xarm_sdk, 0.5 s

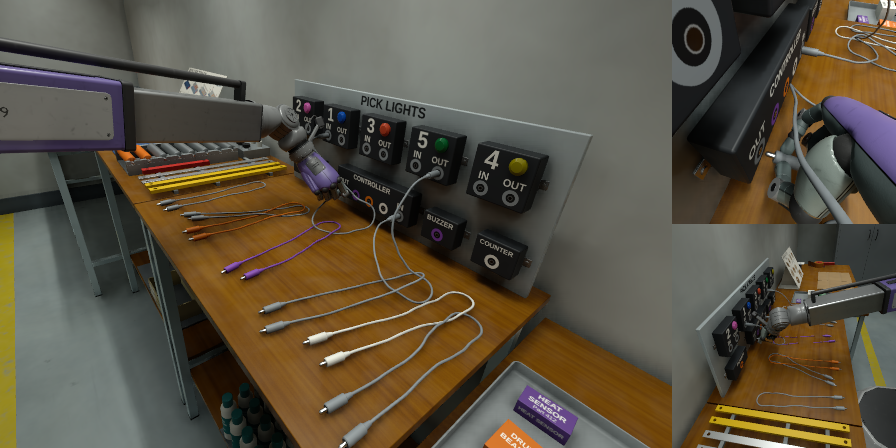R 851 98 45, 53 13 -84, -7 -98 -19, 0, tips 17 37 105, 21 57 103, 7 32 70, -8 28 63, -17 31 56. Base. Camera 287 -509 390, 61 65 -46, 75 -66 6
arm.set_servo_cartesian([850.6, 97.6, 44.8, -167.2, -30.9, -10.6])
arm.set_gripper_position(0)
arm.move_thumb(16.6, 36.7, 105.1)
arm.move_index(21.1, 56.8, 103.3)
arm.move_middle(7.3, 32.5, 69.5)
arm.move_ring(-8.2, 28.2, 63.2)
arm.move_little(-17.2, 30.9, 55.8)
base.move(0.0, 0.0, 0.0)

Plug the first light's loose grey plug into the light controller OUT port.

arm.set_servo_cartesian([860.5, 96.3, 45.5, -167.2, -31.0, -10.6])
arm.move_thumb(19.4, 52.8, 94.1)
arm.move_index(22.1, 43.8, 94.3)
arm.move_middle(7.3, 32.6, 69.5)
arm.move_ring(-8.2, 29.2, 62.2)
arm.move_little(-16.3, 31.1, 56.8)
